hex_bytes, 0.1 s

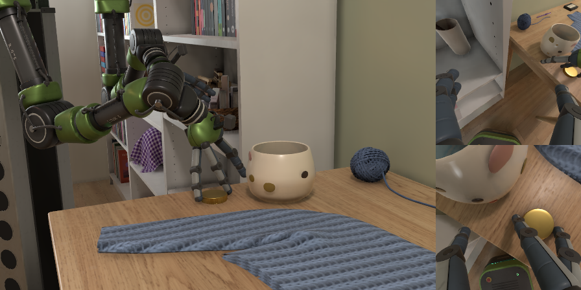R 3 332 1036, 33 93 -18, -55 4 -83, 106, tips 0 -75 145, 12 15 157, -12 82 143. L -55 202 1291, 72 65 -25, -33 0 -95, 126, tips 0 87 139, 12 -85 140, -12 -85 140. Camera 350, -1 24 97, 100 3 0

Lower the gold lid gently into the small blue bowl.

8008008008008008002BA800800800800800800800800800800800800800800800000800800800800800800800800800
